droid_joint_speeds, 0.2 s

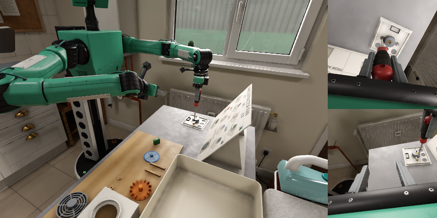R joints 72 71 -75 111 -44 50 -64, 539 -219 234, 11 88 -46, 99 -12 0, 56. L joints 90 -4 -86 47 -93 92 -130, 726 -70 178, 0 -1 -100, 1 100 -1, 33. Torso joints 664. Base. Camera 810 -886 525, -28 84 -47, 94 33 3

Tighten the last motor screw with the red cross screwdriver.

[0.00, 0.00, 0.00, 0.00, 0.00, 0.00, 0.00, 0.49, 0.02, -0.03, 0.01, -0.06, 0.01, 0.04, 0.53, 1.00, 0.000, 0.000, 0.000, 0.00]
